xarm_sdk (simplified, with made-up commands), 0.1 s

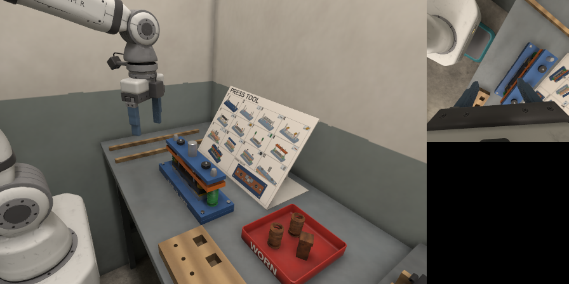R 352 46 251, 1 0 -100, 79 61 1, 80. Base. Camera 187 -529 490, 48 76 -44, 85 -52 4
arm.set_servo_cartesian([351.9, 45.8, 250.8, 179.6, 0.0, 127.6])
arm.set_gripper_position(619)
base.move(0.0, 0.0, 0.0)

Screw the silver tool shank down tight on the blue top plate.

finish()
